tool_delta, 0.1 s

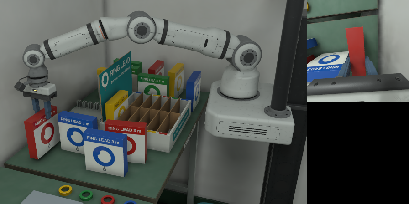R -399 625 1210, 1 100 1, -93 0 36, 35. Base. Camera 772, 0 43 90, 100 -1 0

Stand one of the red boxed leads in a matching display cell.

R500500445500500500496 B500500500
